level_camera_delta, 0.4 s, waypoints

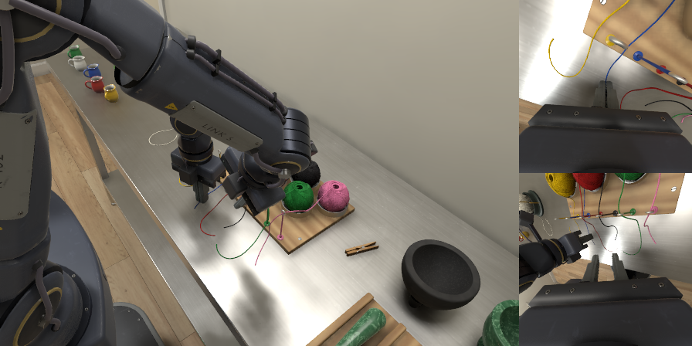R -30 473 446, -31 87 39, 53 50 -69, 23. L -115 597 559, 0 100 0, 86 0 -51, 1. Camera 609, 2 68 73, 100 -3 0

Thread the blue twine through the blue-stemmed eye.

R497501517506502501500 L502453505496511494499
